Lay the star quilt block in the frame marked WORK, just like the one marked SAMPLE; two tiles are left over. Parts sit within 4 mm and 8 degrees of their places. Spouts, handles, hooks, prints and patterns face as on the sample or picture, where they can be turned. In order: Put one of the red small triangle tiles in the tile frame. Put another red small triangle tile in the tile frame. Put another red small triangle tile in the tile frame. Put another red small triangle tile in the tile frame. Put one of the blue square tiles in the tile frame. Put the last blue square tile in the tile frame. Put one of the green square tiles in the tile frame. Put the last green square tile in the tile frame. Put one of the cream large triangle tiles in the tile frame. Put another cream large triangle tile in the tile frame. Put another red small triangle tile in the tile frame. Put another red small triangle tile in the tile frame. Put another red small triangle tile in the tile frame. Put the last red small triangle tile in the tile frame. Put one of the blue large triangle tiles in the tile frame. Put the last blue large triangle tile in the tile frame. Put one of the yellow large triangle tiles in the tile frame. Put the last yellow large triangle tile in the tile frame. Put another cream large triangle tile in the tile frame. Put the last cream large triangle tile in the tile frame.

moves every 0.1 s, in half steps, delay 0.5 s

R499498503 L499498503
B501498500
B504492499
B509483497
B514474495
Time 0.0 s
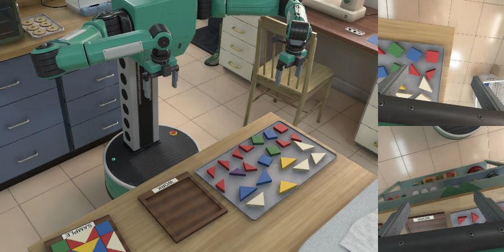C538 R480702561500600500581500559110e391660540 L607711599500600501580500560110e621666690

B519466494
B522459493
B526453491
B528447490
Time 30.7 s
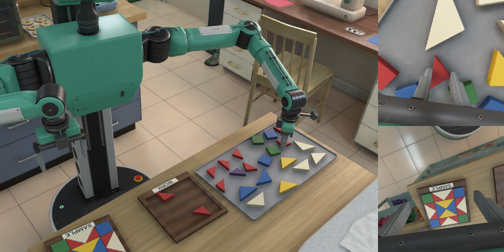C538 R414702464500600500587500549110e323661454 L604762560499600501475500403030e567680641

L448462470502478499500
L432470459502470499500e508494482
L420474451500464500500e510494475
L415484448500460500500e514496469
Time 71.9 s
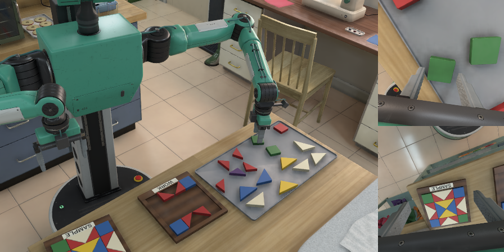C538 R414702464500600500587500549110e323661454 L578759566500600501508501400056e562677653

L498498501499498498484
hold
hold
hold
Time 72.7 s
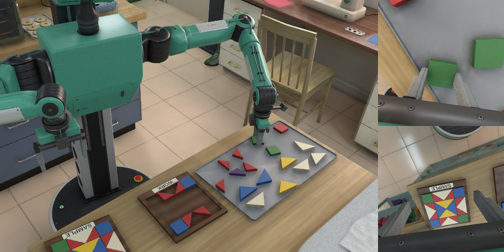C538 R414702464500600500587500549110e323661454 L578763566500600501509501400045e562678652

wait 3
L498488501
L497476499
L492462495
L481456488500498500500
L465456475500494500500
L449462461500492500500
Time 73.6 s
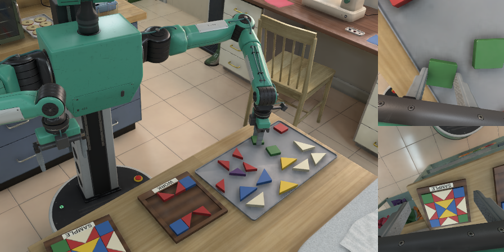C538 R414702464500600500587500549110e323661454 L578763566500600501509501400045e562678652

L435468445500490500500
L423476435500488500500
L415486431500488500500e531504429
L413494432498488501500e531502422
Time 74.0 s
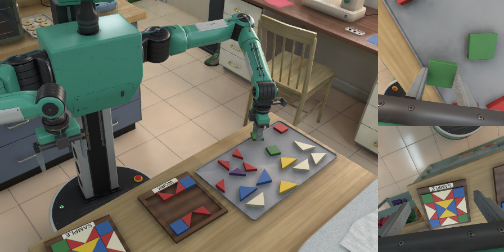C538 R414702464500600500587500549110e323661454 L576755564500600501510501401045e562677653

L415496431499488503500
L418498432501486502500
L416498433500486500500
L416498433498486501500
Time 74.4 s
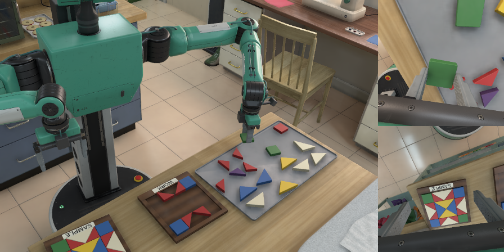C538 R414702464500600500587500549110e323661454 L562749552501600501518501402045e565678645

L415498431498488501500e511506391
L415498431500488500500e507502387
L415498431500488500500
L415496431500486500500
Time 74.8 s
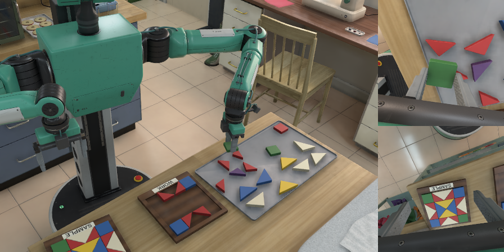C538 R414702464500600500587500549110e323661454 L545749538500600502527502404045e571679628

L418496432498486501500
L418498434498486501500
L416498433498488501500
L415498431500488500500e466506389
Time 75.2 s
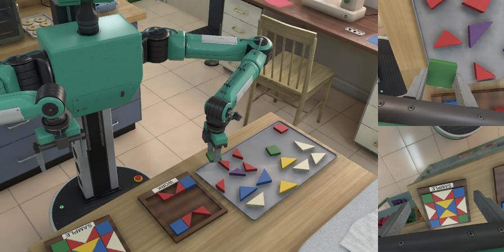C538 R414702464500600500587500549110e323661454 L527749524500600501536501407045e574681606

L415502431500488500500e457504390
L418508432498486501500
L418514434498486501500
L421514435498488501500
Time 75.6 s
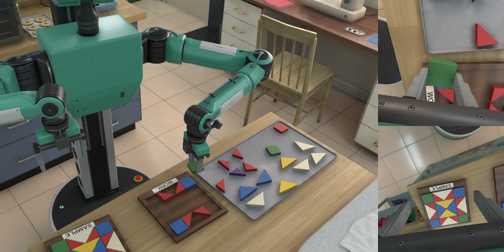C538 R414702464500600500587500549110e323661454 L510749509500600501545501411045e571683582

L430518443498490501500
L443520455498490501500
L461518470e466510459
L477514483500496500500
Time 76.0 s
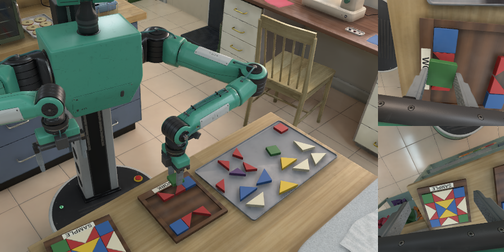C538 R414702464500600500587500549110e323661454 L493750495500600501553501415045e562684559

L489508493
hold
L501498502
hold
